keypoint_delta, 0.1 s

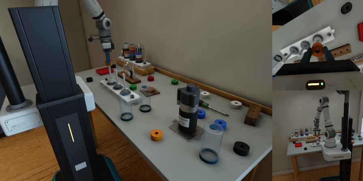R -191 290 1033, -1 100 -1, -22 0 98, 44. Base. Camera 465, -3 44 90, 100 6 0

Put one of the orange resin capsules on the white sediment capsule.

R500503500500499505502499497 B500500500
